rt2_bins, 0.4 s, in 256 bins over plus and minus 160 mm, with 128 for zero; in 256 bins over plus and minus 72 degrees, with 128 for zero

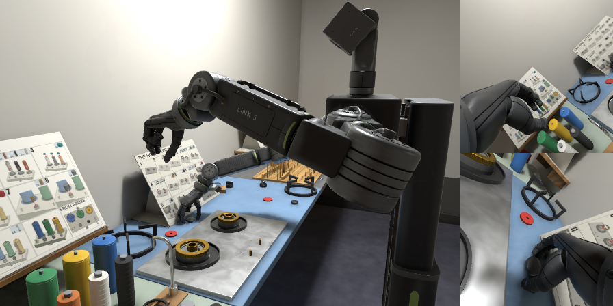R 646 -136 12, 0 0 -100, 64 77 0, 46, tips 13 10 104, 20 68 105, 5 69 105, -8 34 56, -18 32 50. L 439 381 399, 34 -9 -94, -91 24 -35, 22, tips 13 -22 104, 20 -56 105, 5 -56 105, -8 -34 55, -18 -33 50. Base. Camera 50 998 555, 35 -91 -21, -94 -35 0

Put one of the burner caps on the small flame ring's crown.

0 128 128 128 128 128 128 153 128 134 128 127 121 128 128 121 128 128 128 128 128 128 128 128 128 128 128 128 128 187 128 128 128 128 128 128 128 128 128 128 128 128 128 128 128 128 128 128
